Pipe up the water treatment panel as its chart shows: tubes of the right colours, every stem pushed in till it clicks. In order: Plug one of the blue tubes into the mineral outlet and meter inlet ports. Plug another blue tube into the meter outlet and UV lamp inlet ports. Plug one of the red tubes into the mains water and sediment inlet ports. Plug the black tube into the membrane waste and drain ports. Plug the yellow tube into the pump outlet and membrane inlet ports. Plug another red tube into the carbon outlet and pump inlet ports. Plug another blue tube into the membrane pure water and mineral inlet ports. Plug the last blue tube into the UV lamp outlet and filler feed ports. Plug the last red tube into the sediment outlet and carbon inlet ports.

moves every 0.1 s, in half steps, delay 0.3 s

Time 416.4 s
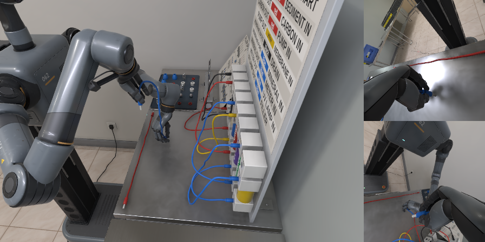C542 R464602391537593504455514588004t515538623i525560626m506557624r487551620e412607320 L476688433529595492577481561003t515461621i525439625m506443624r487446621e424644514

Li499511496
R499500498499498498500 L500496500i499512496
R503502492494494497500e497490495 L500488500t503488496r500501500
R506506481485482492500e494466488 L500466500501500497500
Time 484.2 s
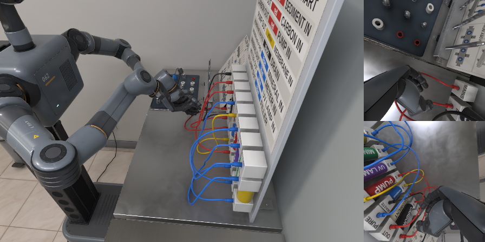C542 R501628426590510542487599504029t517524624i526570625m506570625r485570621e424604330 L512672469584526453507407463030t517477624i526431624m506430624r485430621e412627543

R454530494512534545500 L447482516489480522500
R465534493515536551500 L473474518485472528500
R471532492514532549500 L490472519485470532500
R481520494510522533500 L498478513490478523500
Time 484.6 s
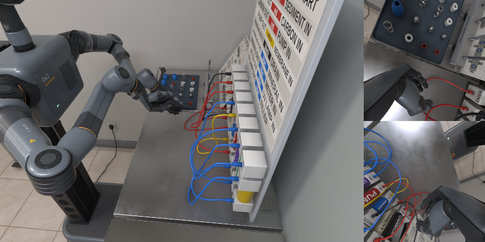C542 R482631427592522532474596510029t517524624i526570625m506570625r485570621e422606328 L492671472585528455512407465029t517476624i526431624m506430624r485430621e400622550

R489510497504512516500 L501488506495488512500
R495504498501506506500 L501494502
R498500501501502502500
hold
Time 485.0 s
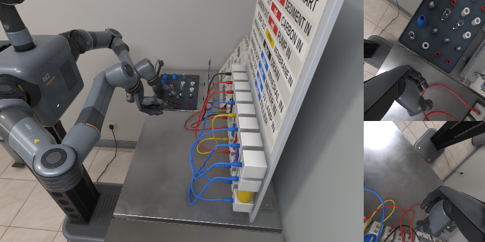C542 R476639425586548515449581528029t517524624i526570625m506570625r485570621e424608331 L488667476585541468536409479029t517476624i526431624m506430624r485430621e401617552

hold
hold
hold
R498500496t500494500i501505500m500505500r500505500 Lt500506500i501494500m500494500r499494500
